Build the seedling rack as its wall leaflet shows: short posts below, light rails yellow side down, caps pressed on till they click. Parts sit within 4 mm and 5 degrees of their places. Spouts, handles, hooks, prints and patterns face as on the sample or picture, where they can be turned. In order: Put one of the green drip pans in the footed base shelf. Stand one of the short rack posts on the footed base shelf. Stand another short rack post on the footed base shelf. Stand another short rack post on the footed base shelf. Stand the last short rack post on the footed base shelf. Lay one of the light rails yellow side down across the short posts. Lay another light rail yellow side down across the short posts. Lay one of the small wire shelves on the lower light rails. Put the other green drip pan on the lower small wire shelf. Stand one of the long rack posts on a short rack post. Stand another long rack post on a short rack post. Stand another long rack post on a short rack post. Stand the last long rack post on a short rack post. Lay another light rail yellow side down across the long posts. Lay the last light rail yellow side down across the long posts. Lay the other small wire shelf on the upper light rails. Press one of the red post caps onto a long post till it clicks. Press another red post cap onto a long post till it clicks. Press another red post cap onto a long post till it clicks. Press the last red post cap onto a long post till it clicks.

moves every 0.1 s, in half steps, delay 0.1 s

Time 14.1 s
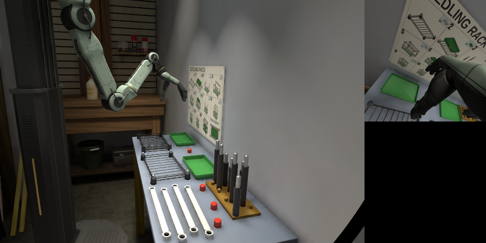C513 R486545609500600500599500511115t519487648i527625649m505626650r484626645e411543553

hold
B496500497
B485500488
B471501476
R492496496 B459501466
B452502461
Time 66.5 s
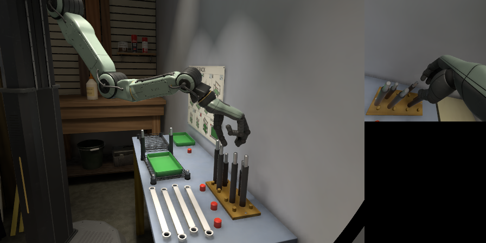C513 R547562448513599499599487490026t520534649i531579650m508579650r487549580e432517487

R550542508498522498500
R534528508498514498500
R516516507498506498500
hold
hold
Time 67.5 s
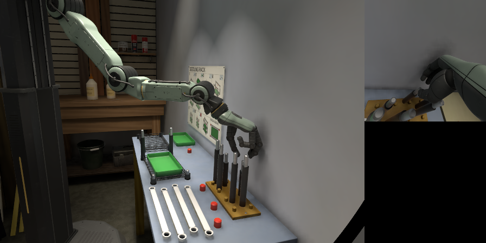C513 R557572449513599497596486476025t520535649i531578650m508578650r487549580e441510489

R498534500t499501500i500498500m500498500r500499500
R500532500t500504499i500498500r500500499
R500522500t500498500i501500500r500500501
R500510500i500499500
Rt500498501
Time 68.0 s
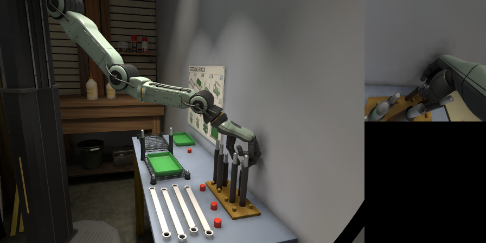C513 R557580449513599497596486476020t520537648i531577650m508576650r487548579e443509488

hold
R500500500
Rt500501500m500499500
Rt500505500i500496500m500495500
Rt500506500
Ri500496500m500495500
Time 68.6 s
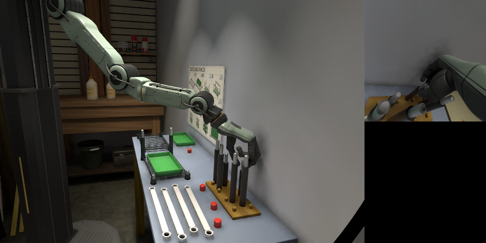C513 R557580449513599497596486476016t520538649i531574650m508574650r487548580e443509488

Rt500505500i500496500m500495500
Rt500505500i500496500m500495500
Rt500502500i500496500m500495500
Rt500499499i500496500m500500499
Ri500495500m500501499
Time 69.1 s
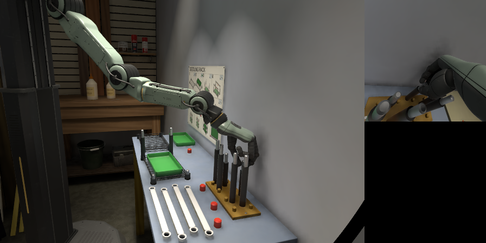C513 R557580449513599497596486476006t520543649i531568650m508568651r487548580e443509488

Ri500495500
Rt500503500i499500500m500498500
Rt500509498i499499499m500496499r500500498
Rt501511497i499499498m500495498r500500496
Rt501511497i499496498m500495498
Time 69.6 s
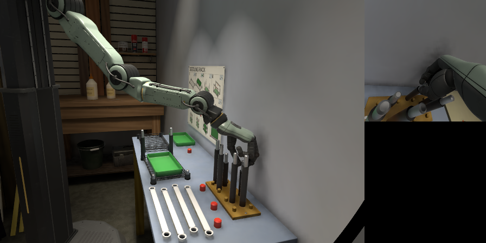C513 R557580449513599497596486476005t520543649i530565650m508569650r487549579e443509488

Rr500500496
Rm499494498r500500497
Rt500509497r500500497
R500498500m499494497r500501497
R500488500
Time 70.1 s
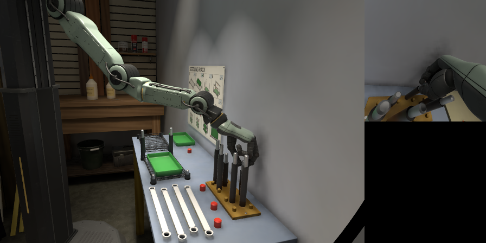C513 R557580449513599497596486476003t520544648i530565649m508569650r487549573e443509488

R500474500m500494497r500501497
R498460500
R494450500r500501497
R482444499t500511496m500493497
R468442497t500512496i499495499r500501498
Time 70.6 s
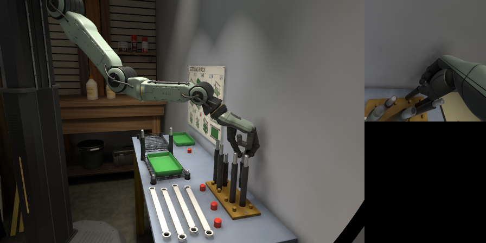C513 R556570449513599497596486476003t520544648i530565649m508569650r487550569e440511489

R448448496500500502500t500513495i499495498r500501499
R432456495498500504500t500513496m500492496r500501499
R422468494
R420478496498500502500
R422492512
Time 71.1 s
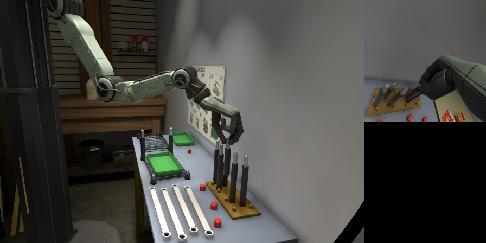C513 R539558447513599495596487476003t520545648i530564649m509569649r486552567e428521491

R427502529
R430512551
R433518569
R440524581502500500500
R446528589
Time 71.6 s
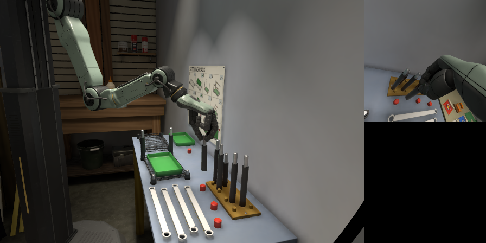C513 R520560459513599495596486476003t520545648i530564649m509569649r486552567e411532501

R454528584502500500500
R461526576
R473520557502498500500
R482514537
R491506518
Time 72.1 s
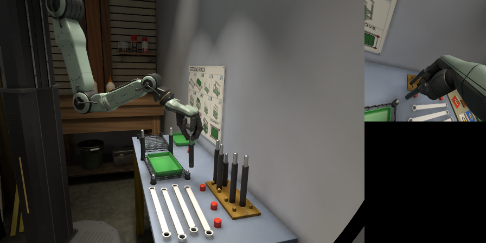C513 R510566478514599496596486476003t520545648i530564649m509569649r486552567e394538512

hold
R502500500502500500500t499513496i499497499m499491496
hold
hold
hold
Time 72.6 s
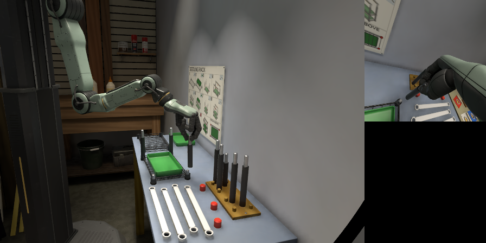C513 R509567480514599497596486476003t520545648i530564649m508569650r486552567e393538513

Rt499510496i500497499m499492496
Rt498508497i500498500m499493497
hold
Rm500493497
R498500502
R497508512498500502500
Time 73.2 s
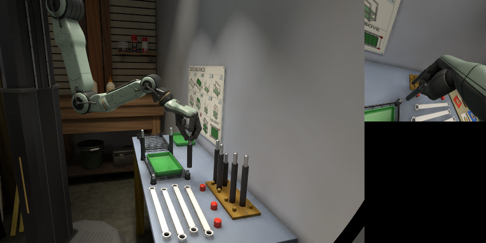C513 R509567480514599497596486476003t520544648i531564650m507569649r486552567e393538513

R493516522
R491522524498500502500
R493522520
R497522512
R498520504
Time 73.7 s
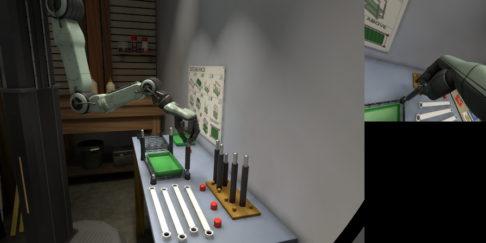C513 R507571485512599495596487476003t520544648i531564650m508569649r486552567e390539514

R500520500
R500518500
R498520500t498509497
R498522500t499511497i499498499m500492497
R500518500t499512496i499497498m500491496
